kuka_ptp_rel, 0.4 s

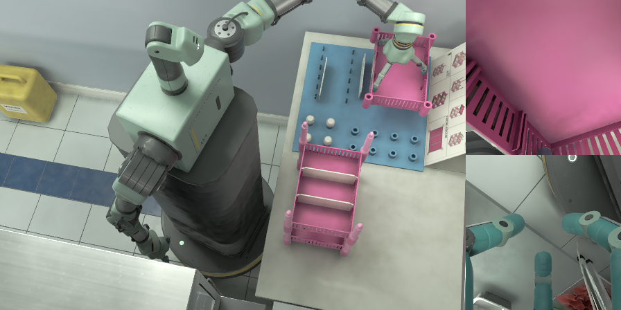R joints -26 11 -9 37 -139 17 117, -71 -290 479, -3 7 -100, 89 46 0, 40, tips 0 -28 147, 24 14 147, -24 14 147. L joints 87 71 -101 81 -116 91 0, 462 537 1012, 0 0 -100, 96 28 0, 142, tips 0 99 135, 89 -50 134, -89 -50 133. Torso joints 504. Base. Camera 525 -447 2428, -25 31 -92, 88 47 -8

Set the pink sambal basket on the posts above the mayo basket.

R: PTP_REL {A1 -0.08, A2 -0.03, A3 0.16, A4 0.20, A5 -0.42, A6 0.16, A7 0.21}
R: GRIP(40.1)
L: PTP_REL {A1 11.79, A2 1.93, A3 1.51, A4 15.03, A5 -5.31, A6 16.78, A7 5.11}
L: SET_thumb({thumb_x 0.0, thumb_y 1.0, thumb_z -1.2})
L: SET_index({index_x 0.1, index_y -1.1, index_z 0.0})
L: SET_middle({middle_x -0.1, middle_y -1.0, middle_z -0.3})
